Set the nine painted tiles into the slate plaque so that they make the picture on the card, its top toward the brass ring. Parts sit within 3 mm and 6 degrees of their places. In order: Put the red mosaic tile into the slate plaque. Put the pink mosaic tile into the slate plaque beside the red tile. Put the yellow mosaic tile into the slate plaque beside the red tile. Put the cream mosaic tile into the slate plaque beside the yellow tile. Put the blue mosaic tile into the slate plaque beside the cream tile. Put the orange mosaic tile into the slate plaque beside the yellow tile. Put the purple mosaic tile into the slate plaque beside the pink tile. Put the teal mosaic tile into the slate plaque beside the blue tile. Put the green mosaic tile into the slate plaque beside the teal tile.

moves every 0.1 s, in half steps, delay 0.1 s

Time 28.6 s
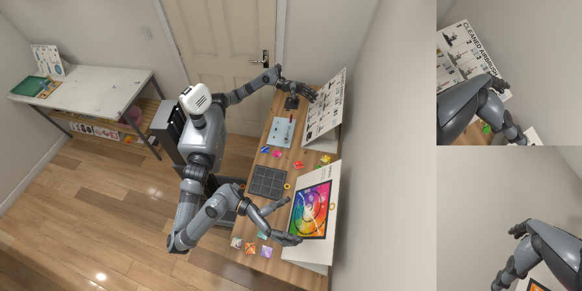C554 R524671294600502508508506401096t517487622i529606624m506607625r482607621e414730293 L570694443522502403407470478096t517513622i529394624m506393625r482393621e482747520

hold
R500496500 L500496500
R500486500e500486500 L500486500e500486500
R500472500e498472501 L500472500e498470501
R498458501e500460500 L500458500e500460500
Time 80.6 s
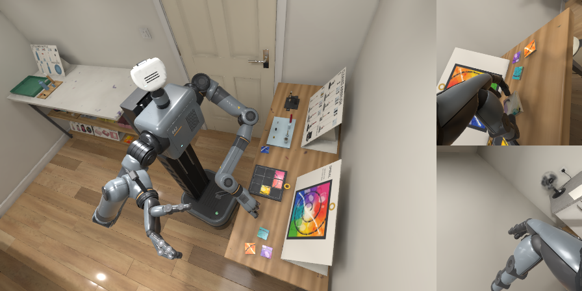C554 R448638283597502476476506403096t517487622i529606623m506607625r482607621e344697316 L496767340539590518445507583026t517482608i527425609m506455564r486457557e500708435

L540502563503460501500e503514530
L538504564503462501500e504514531
L541504565502462499500e502512532
L541508565502462499500e502512532
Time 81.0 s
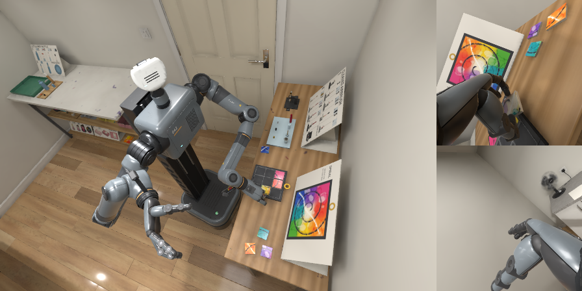C554 R448638283597502476476506403096t517487622i529606623m506607625r482607621e344697316 L503767353532591527426506567026t517482608i527425609m506455564r486457557e501711442

L540508563500462500500e502512530
L537510562500462500500e499512530
L534510557502466499500
L530510548503470501500
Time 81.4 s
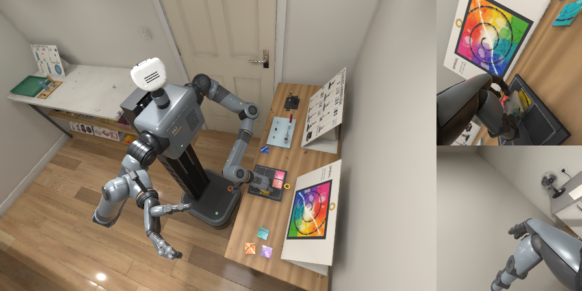C554 R448638283597502476476506403096t517487622i529606623m506607625r482607621e344697316 L512769368523591536409507540026t517482608i527425609m506455564r486457557e501713449

L522512536503478501500
L514510524500484500500
L508506512
hold
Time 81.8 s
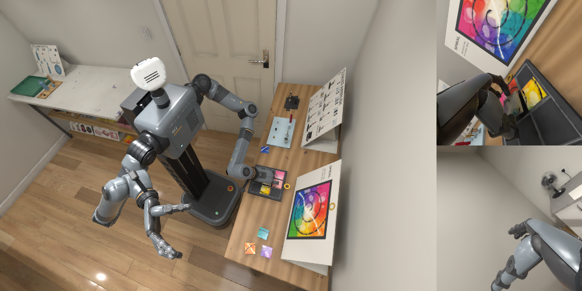C554 R448638283597502476476506403096t517487622i529606623m506607625r482607621e344697316 L517771377516590540403506524026t517482608i527425609m506455564r486457557e500715453

L500500500502500499500
hold
hold
hold
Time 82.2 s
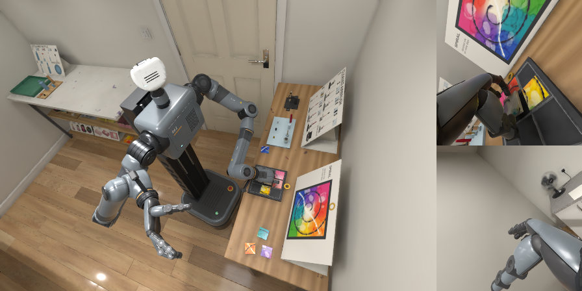C554 R448638283597502476476506403096t517487622i529606623m506607625r482607621e344697316 L517771377515590540403507523026t517482608i527425609m506455564r486457557e500715452

hold
L500500500492500502500
L498502501483500502500
L499504503481498503500
L498506501481500503500
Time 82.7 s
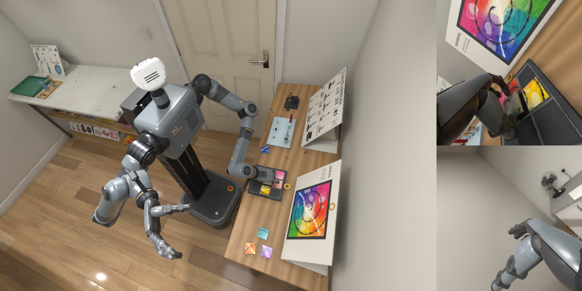C554 R448638282597502476476506403096t517487622i529606623m506607625r482607621e344697316 L517772377515592535403507522026t517482608i527425609m506455564r486457557e500716455

L500508500487500502500
L499512503
L500512500
L500510500t502494499i500506498
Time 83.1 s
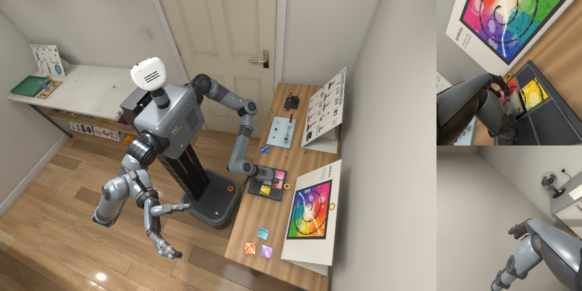C554 R448638283597502476476506403096t517487622i529606623m506607625r482607621e344697316 L517774377513595527403508521026t517482608i527425609m506455564r486457557e500717459

Lt501498500i500502500
Lt500501500i500499500
L500500500t499502500i500498500
Lt499503500i500497500
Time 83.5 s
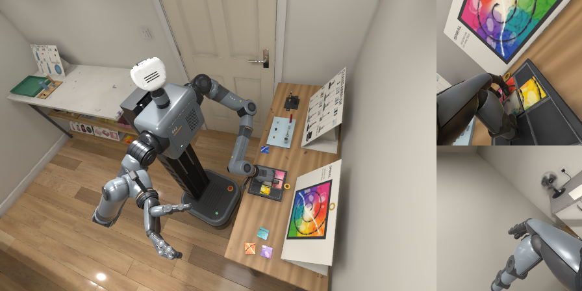C554 R448638283597502476476506403096t517487622i529606623m506607625r482607621e344697316 L517775377513595527403508521026t517482608i527425609m506455564r486457557e499717459

Lt500503501m500501504r500501504
Lm500501507r500501505
Lm500502508r500501505
Li500499500m500500506r500501505
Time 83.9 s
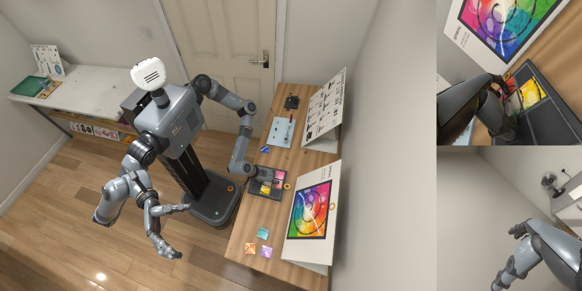C554 R448638283597502476476506403096t517487622i529606623m506607625r482607621e344697316 L517775377513595527403508521030t517485609i527422609m506456567r487458560e499718459

Lm500500504r500501505
L500498500m500499503r500501504
L500490500e508492498
L501480502t500504503i500497504
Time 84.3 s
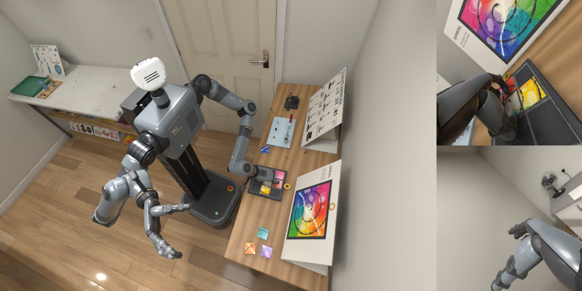C554 R448638283597502476476506403096t517487622i529606623m506607625r482607621e344697316 L517775377513595527403508521030t517485609i527421609m506457574r487459565e499717459

L501470511500498500500t500505505i500496506
L502468526
L502474550503496501500
L505482573504494500500
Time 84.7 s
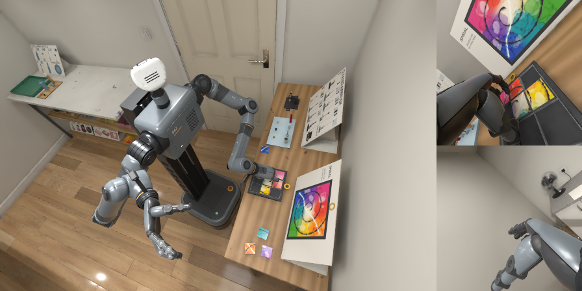C554 R448638282597502476476506403096t517487622i529606623m506607625r482607621e344697316 L517769379513595527402508521037t517490613i527418615m506456575r487460566e501716461

L506490590504494500500e504488576
L506496598504494500500e503482583
L506500599504492500500e497480584
L506504599504492500500e492476584
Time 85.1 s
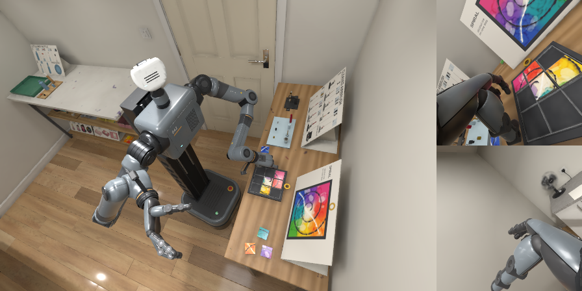C554 R448638283597502476476506403096t517487622i529606623m506607625r482607621e344697316 L518767397512595530402507517037t517490614i527417615m506456575r487460566e502713477

L506506599505494502500
L506510595505494502500
L506514584506494499500
L505516569504494500500
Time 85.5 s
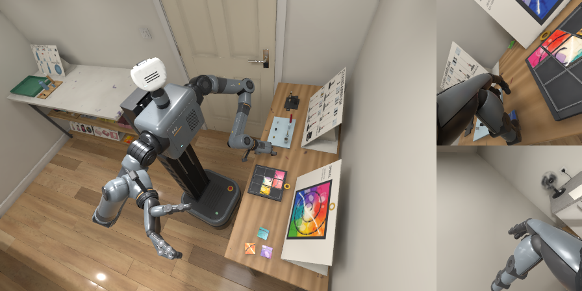C554 R448638283597502476476506403096t517487622i529606623m506607625r482607621e344697316 L519768419509594533401506512037t517490614i527417615m506456575r487460566e499707495

L502518550504496500500
L502518532503496501500
L502512517
hold
